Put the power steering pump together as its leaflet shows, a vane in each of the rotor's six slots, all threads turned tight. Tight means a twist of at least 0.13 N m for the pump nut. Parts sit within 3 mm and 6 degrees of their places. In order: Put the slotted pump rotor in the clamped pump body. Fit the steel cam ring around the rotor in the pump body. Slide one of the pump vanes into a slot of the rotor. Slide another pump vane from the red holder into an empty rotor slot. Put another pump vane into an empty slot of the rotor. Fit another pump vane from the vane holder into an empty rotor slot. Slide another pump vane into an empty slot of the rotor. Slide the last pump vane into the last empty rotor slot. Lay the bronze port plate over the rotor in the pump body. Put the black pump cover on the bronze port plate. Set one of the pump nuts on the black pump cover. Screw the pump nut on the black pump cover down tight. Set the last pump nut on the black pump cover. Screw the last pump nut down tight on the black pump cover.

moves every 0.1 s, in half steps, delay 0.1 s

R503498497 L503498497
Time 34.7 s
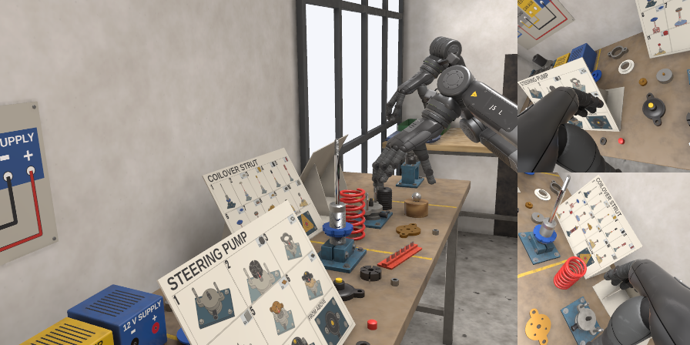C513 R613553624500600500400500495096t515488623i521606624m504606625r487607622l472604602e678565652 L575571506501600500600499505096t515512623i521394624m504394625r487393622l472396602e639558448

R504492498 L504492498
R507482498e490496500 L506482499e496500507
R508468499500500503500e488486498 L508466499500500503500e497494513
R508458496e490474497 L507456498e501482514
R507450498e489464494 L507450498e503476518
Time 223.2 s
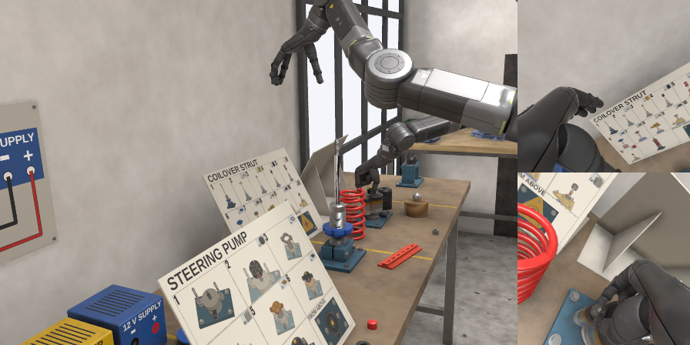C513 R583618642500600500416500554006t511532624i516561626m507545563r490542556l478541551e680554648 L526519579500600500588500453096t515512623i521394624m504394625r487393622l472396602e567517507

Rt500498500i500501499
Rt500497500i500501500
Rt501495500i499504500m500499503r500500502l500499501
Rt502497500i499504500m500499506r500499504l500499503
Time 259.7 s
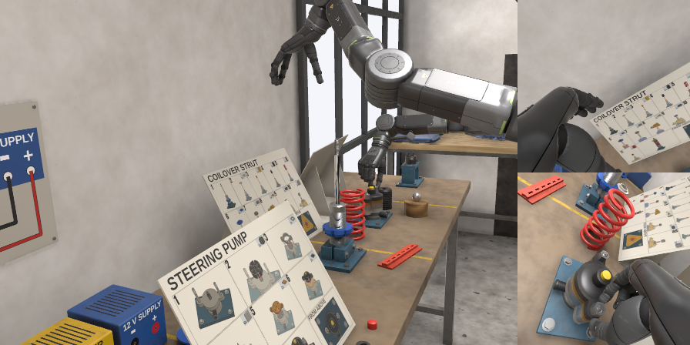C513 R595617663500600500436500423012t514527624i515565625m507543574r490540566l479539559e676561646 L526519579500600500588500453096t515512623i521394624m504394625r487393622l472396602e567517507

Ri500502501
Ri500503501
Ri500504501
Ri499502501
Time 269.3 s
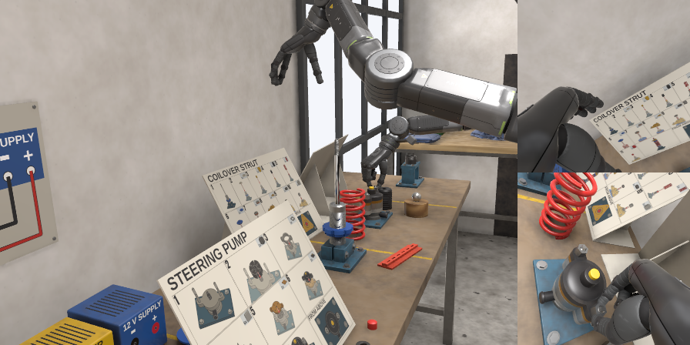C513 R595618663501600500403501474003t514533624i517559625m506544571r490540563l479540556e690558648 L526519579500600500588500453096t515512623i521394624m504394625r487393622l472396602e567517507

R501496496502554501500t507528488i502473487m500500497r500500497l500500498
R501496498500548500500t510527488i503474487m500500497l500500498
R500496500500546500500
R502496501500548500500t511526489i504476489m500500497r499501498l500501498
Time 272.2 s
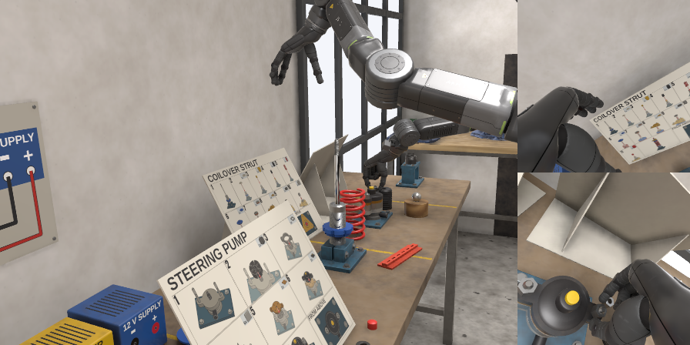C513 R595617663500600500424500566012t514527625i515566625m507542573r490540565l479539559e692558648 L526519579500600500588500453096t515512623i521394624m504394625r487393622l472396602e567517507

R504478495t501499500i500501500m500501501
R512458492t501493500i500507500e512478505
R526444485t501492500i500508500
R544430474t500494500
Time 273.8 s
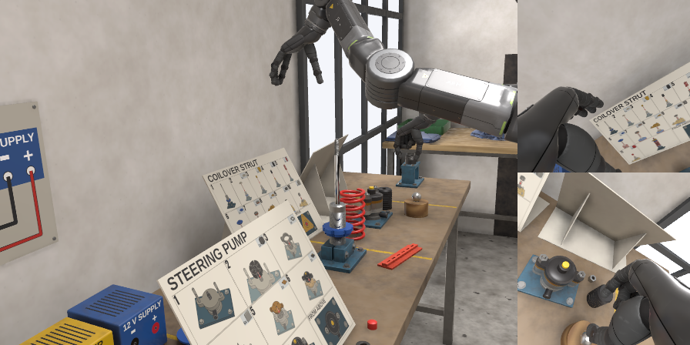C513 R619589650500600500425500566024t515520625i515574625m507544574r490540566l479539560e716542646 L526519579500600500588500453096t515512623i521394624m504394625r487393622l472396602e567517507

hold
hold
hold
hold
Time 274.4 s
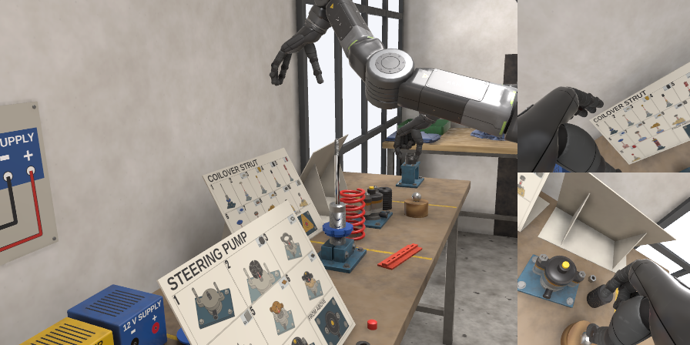C513 R619589650500600500425500566024t515520625i515574625m507544574r490540566l479539560e716542646 L526519579500600500588500453096t515512623i521394624m504394625r487393622l472396602e567517507

done
